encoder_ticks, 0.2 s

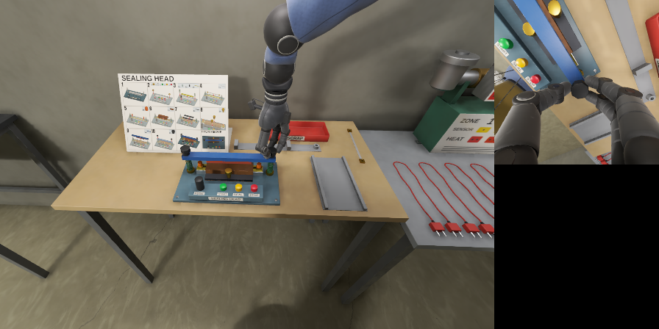R joints 138 21 -141 119 -44 25 -140, 671 -123 124, 0 0 -100, 75 -66 0, 23, tips 0 -20 176, 15 24 178, -15 27 178. Torso joints 604. Base. Head -4 43. Camera 140 -9 574, 72 -5 -69, -7 -100 0
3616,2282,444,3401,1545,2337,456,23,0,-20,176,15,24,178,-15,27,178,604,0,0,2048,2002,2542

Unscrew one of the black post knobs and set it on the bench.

3588,2315,491,3404,1489,2324,274,8,0,-9,172,15,14,175,-15,17,175,604,0,0,2048,2002,2542
